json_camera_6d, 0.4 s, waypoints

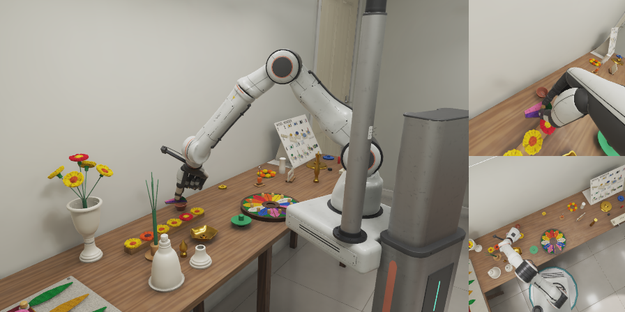R -226 159 1428, -37 87 31, 16 -27 95, 2, tips 21 48 176, 23 80 178, 9 63 91, -14 61 81, -31 59 74. Base. Camera 681, 1 -96 -29
{"arm": {"position": [-0.226, 0.159, 1.428], "rotation": [-0.914, -0.403, 0.043, 0.164, -0.270, 0.949], "gripper": 0.002, "thumb": [0.021, 0.048, 0.176], "index": [0.023, 0.080, 0.178], "middle": [0.009, 0.063, 0.091], "ring": [-0.014, 0.061, 0.081], "little": [-0.031, 0.059, 0.074]}, "base": [0.000, 0.000, 0.000]}

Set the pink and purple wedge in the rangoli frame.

{"arm": {"position": [-0.126, 0.151, 1.448], "rotation": [-0.853, -0.447, 0.271, 0.407, -0.243, 0.880], "gripper": 0.000, "thumb": [0.023, 0.059, 0.173], "index": [0.025, 0.069, 0.175], "middle": [0.009, 0.064, 0.089], "ring": [-0.014, 0.061, 0.080], "little": [-0.031, 0.059, 0.072]}, "base": [0.000, 0.000, 0.000]}
